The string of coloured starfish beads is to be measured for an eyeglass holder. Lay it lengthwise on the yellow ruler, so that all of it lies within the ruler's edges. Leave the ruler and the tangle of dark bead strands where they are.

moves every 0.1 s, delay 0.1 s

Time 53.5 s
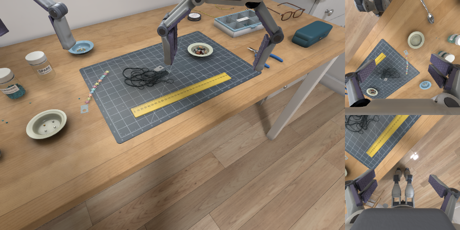C550 R516542313500600500598500479120e571495274 L446537319500600500402500521120e395502281

hold
R504498498 L500501502500497500500
R510494495 L500503504500493500491
R520488489 L500506508500486501500
R529482485 L500510512499479501484
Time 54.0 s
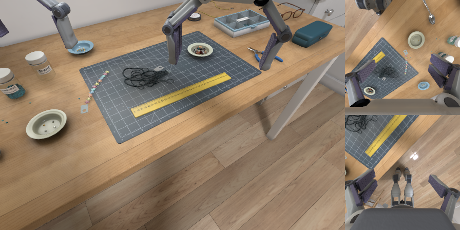C550 R520540311500600500598500479120e575494272 L446538321500600500401500512118e396502281

R535480482 L500513516499473502500
R536479481 L501514519500469502492
R531482483 L500514520500468502500
R523486488 L500515519500468501493
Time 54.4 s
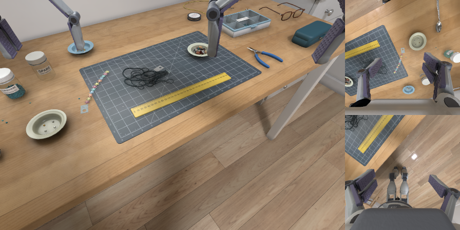C550 R534532304499600501598501479120e587491265 L446544328498600498404497471097e399501284

R513493493 L500515519500468501500
R505497497 L500514518500468502492
L500513517500468502500
R500500501 L500512517500468502493
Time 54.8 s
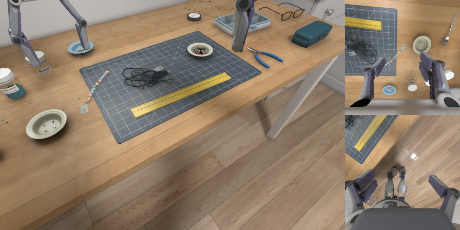C550 R537530302500600500598500479120e589491263 L446549335497600495427495432083e403501288

L500512516500468502500
L501512516500468502491
L501512515500468501500
L500511515499468500492
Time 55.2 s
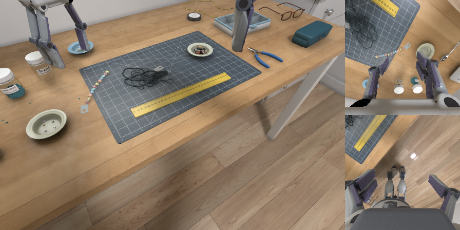C550 R537530302500600500598500479120e589491263 L446554342497600493464492407068e408502292

L500510514499469499500
L500510513499468499491
L501510513499468500500
L501510513499468500492
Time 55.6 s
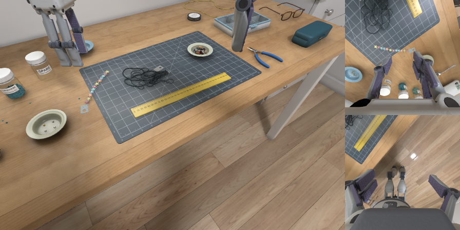C550 R537530302500600500598500479120e589491263 L446558347502599490508490401052e411503295

L501509512499468500500
L500509511499468500491
L500509511499468500500
L500509511499468499492
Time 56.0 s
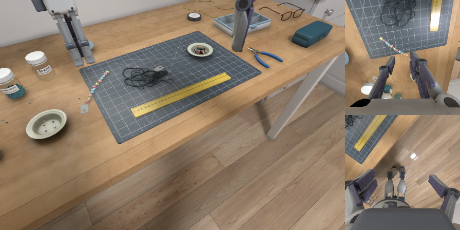C550 R537530302500600500598500479120e589491263 L446562352507599489550487414036e414505297

L501510513499467499500
L501513516499468499496
L501519522499470500500
L500527528499472499500
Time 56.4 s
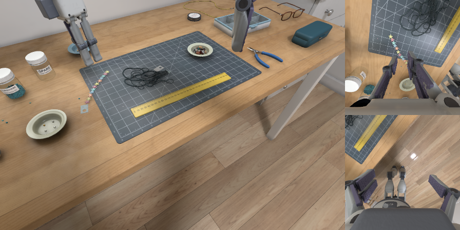C550 R537530302500600500598500479120e589491263 L447568359512599491582485445025e417508300

L500527527500477499500
R500500500 L500521520501483500500
L501511511501491500500
L500505504501496500500
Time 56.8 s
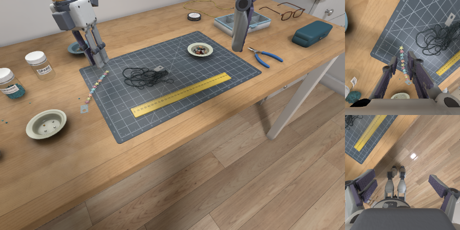C550 R537530302500600500598500479120e589491263 L447576366515599494593484468025e423515304

L500501501
hold
hold
L501506498
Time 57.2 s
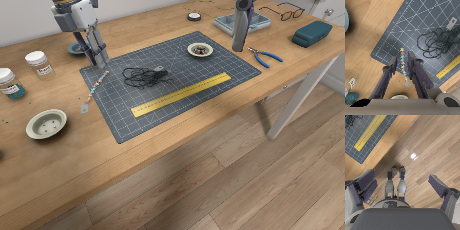C550 R537530302500600500598500479120e589491263 L447576367515599495594484468025e423515304

L502512497
L502516496500500501500
L502515497500499501497
L502514497
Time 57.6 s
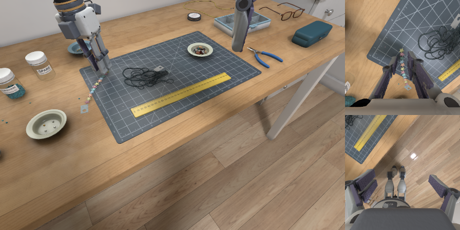C550 R537530302500600500598500479120e589491263 L448582366514599495594485469025e422516304

L501512499
L500510500
L500507500501500500493
L501506500
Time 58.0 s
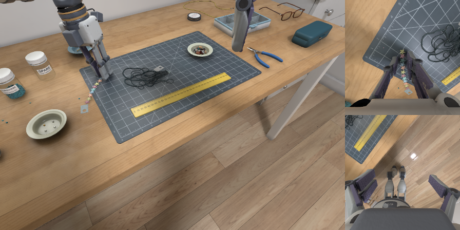C550 R537530302500600500598500479120e589491263 L447585365514599496594486469018e421517304

hold
L502505500499501499482
hold
L501504499
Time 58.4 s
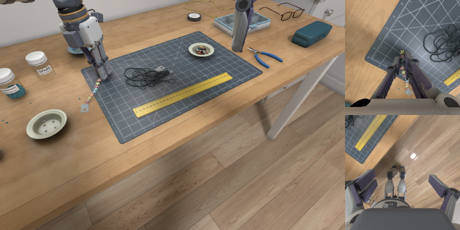C550 R537530302500600500598500479120e589491263 L448585366514599496594485468007e421517304

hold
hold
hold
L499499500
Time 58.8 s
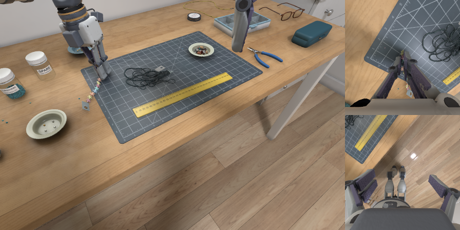C550 R537530302500600500598500479120e589491263 L448585366515599496594485468005e421517304

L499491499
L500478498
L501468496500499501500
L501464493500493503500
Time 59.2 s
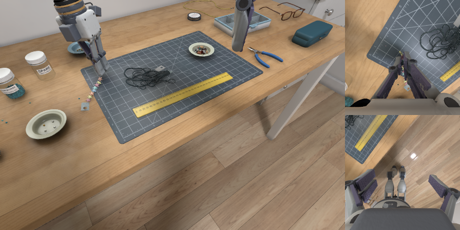C550 R537530302500600500598500479120e589491263 L448578364514599496594485469005e420513303

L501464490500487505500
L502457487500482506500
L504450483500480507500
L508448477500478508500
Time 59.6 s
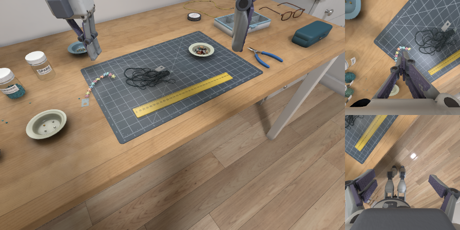C550 R537530302500600500598500479120e589491263 L449560360507600499599493490000e418502298

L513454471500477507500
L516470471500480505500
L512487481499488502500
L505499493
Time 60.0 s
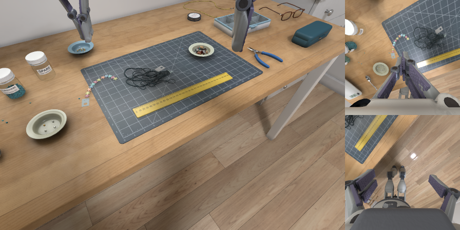C550 R537530302500600500598500479120e589491263 L454547350500600501599500516000e418492292

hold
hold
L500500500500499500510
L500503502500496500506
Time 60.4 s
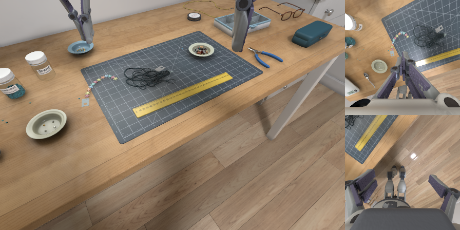C550 R537530302500600500598500479120e589491263 L454548349500600500599500517000e418492292

L500507504501492499510
L500514507501486498500
L500519510501481497517
L500522512501476496500
